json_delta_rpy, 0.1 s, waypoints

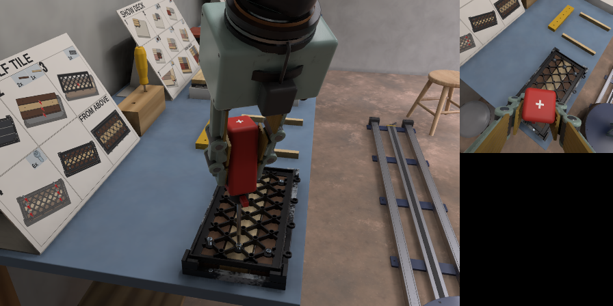R 657 285 147, 19 -36 -91, -87 -49 1, 41. Camera 563 777 452, 18 -85 -50, -98 -21 -1

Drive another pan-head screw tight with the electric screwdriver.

{"arm": {"position": {"x": -0.3, "y": -0.3, "z": -6.2}, "rotation": {"roll": 0.3, "pitch": 0.0, "yaw": -0.2}, "grip": 0.18}}
